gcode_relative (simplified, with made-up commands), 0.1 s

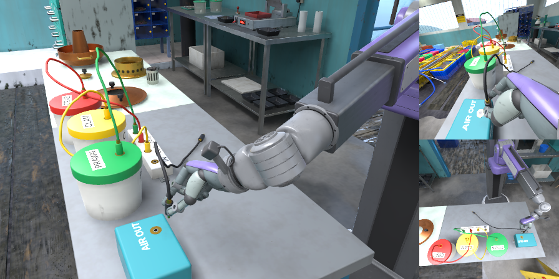R 807 -75 123, 66 -23 -72, -36 -93 -3, 0, tips 10 38 121, 17 62 122, 7 33 70, -8 29 64, -17 31 56. Base. Camera 1045 359 521, -54 -70 -47, -80 61 0

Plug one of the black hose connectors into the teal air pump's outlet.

G91 G1 X8.1 Y-2.5 Z-3.0 A1.8 B0.5 C0.0 S0.1
M100 (index) 1.2 -0.9 -0.7
